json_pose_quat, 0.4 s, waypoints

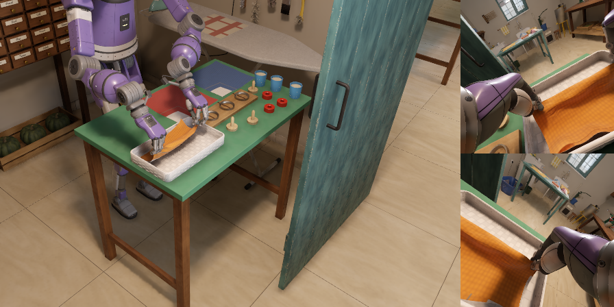R 583 -333 877, 0 0 -100, 100 1 0, 0, tips 16 39 125, 22 51 126, 3 45 125, -13 47 122. L 563 -115 876, 8 -14 -99, -100 -2 -8, 0, tips 13 -59 117, 21 -47 122, 4 -66 125, -12 -57 122. Base. Camera 1549 -1184 1853, -47 63 -61, 77 63 5
{"right": {"position": [0.583, -0.333, 0.877], "rotation": [0.001, 0.702, 0.712, 0.001], "gripper": 0.000, "thumb": [0.016, 0.039, 0.125], "index": [0.022, 0.051, 0.126], "middle": [0.003, 0.045, 0.125], "ring": [-0.013, 0.047, 0.122]}, "left": {"position": [0.563, -0.115, 0.876], "rotation": [0.021, 0.710, -0.699, 0.078], "gripper": 0.000, "thumb": [0.013, -0.059, 0.117], "index": [0.021, -0.047, 0.122], "middle": [0.004, -0.066, 0.125], "ring": [-0.012, -0.057, 0.122]}, "base": [0.000, 0.000, 0.000]}

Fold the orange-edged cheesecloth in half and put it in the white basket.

{"right": {"position": [0.611, -0.333, 0.854], "rotation": [-0.002, 0.700, 0.714, -0.004], "thumb": [0.021, 0.082, 0.100], "index": [0.017, 0.024, 0.111], "middle": [0.006, 0.034, 0.118]}, "left": {"position": [0.591, -0.114, 0.854], "rotation": [0.025, 0.707, -0.699, 0.102], "thumb": [0.020, -0.078, 0.104], "index": [0.020, -0.035, 0.114], "middle": [0.005, -0.056, 0.120], "ring": [-0.013, -0.058, 0.122]}, "base": [0.000, 0.000, -0.001]}
